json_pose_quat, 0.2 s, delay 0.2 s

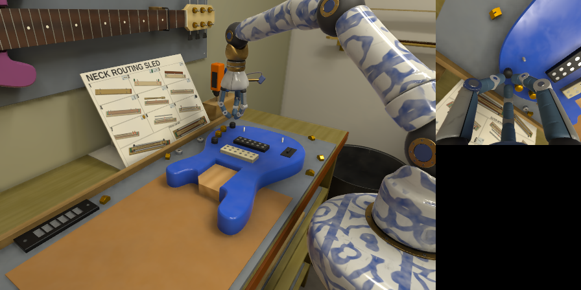R 601 -242 109, 0 0 -100, -28 96 0, 13, tips 0 -15 147, 12 7 146, -12 7 147. Base. Camera 139 558 459, 49 -75 -45, -83 -56 3
{"arm": {"position": [0.601, -0.242, 0.109], "rotation": [0.000, 0.140, -0.990, -0.001], "gripper": 0.013, "thumb": [0.000, -0.015, 0.147], "index": [0.012, 0.007, 0.146], "middle": [-0.012, 0.007, 0.147]}, "base": [0.000, 0.000, 0.000]}

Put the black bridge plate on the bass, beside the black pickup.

{"arm": {"position": [0.602, -0.242, 0.115], "gripper": 0.017, "thumb": [0.000, -0.017, 0.147], "index": [0.015, 0.008, 0.146], "middle": [-0.014, 0.008, 0.147]}, "base": [0.000, 0.000, 0.001]}
